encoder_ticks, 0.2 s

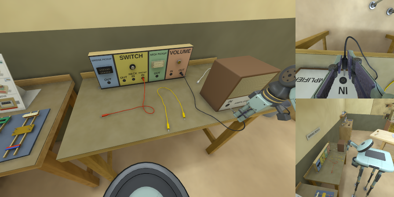R joints 104 92 -72 90 96 -101 -28, 528 -464 61, 14 4 -99, -25 97 0, 13. Torso joints 610. Base. Head -2 45. Camera 237 -3 483, 71 -2 -70, -3 -100 0
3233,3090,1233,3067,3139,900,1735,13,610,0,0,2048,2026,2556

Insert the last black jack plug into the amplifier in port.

3219,3091,1232,3057,3135,902,1745,0,610,0,0,2048,2027,2556
